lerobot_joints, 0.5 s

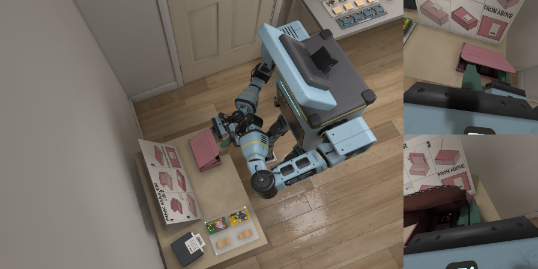R joints 10 19 -40 107 -59 -46 79, 465 -149 81, 98 -4 -20, -5 -100 -5, 1. L joints 88 7 -105 116 28 -100 114, 401 -20 166, 70 2 -71, 4 -100 1, 0. Torso joints 499. Base. Camera 615 459 1576, -9 -38 -92, -93 35 -5
{"right_j1.pos": 9.8, "right_j2.pos": 19.4, "right_j3.pos": -40.0, "right_j4.pos": 106.6, "right_j5.pos": -58.8, "right_j6.pos": -46.5, "right_j7.pos": 79.1, "right_grip.pos": 1, "left_j1.pos": 87.7, "left_j2.pos": 7.4, "left_j3.pos": -105.5, "left_j4.pos": 115.8, "left_j5.pos": 28.5, "left_j6.pos": -99.7, "left_j7.pos": 113.7, "left_grip.pos": 0, "t1.pos": 499.1, "forward.pos": 0.0, "left.pos": 0.0, "turn_left.pos": 0.0}

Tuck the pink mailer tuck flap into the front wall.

{"right_j1.pos": 10.0, "right_j2.pos": 19.3, "right_j3.pos": -40.1, "right_j4.pos": 106.5, "right_j5.pos": -57.7, "right_j6.pos": -46.8, "right_j7.pos": 78.3, "right_grip.pos": 2, "left_j1.pos": 89.1, "left_j2.pos": 3.2, "left_j3.pos": -91.7, "left_j4.pos": 96.6, "left_j5.pos": 54.5, "left_j6.pos": -91.6, "left_j7.pos": 94.3, "left_grip.pos": 0, "t1.pos": 499.2, "forward.pos": -0.1, "left.pos": 0.1, "turn_left.pos": 0.0}
